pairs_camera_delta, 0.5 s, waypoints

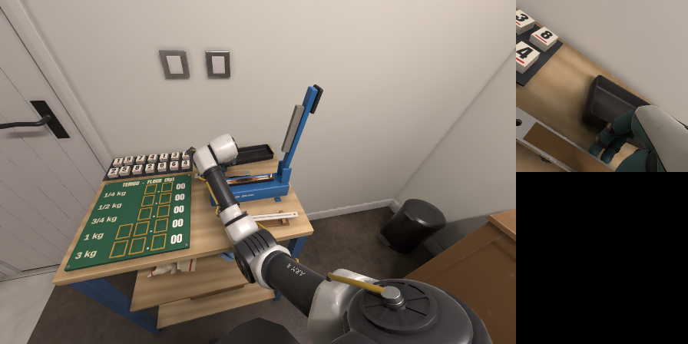R -142 3 778, -7 74 67, -12 -67 73, 27, tips 15 22 125, 25 64 126, 6 65 125, -10 43 56, -22 41 51. Base. Head -35 37. Camera 555, 6 -74 -67

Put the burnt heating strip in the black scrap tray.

position x=+5 y=-24 z=-25 rotation rx=-1.7 ry=-0.4 rz=-1.0 grip=+20 thumb thumb_x=+0 thumb_y=-6 thumb_z=+0 index index_x=-1 index_y=+15 index_z=-1 middle middle_x=+0 middle_y=+12 middle_z=+0 ring ring_x=+0 ring_y=-2 ring_z=+6 little little_x=+0 little_y=-2 little_z=+6 | base forward=+0 left=+0 turn_left=+0.0
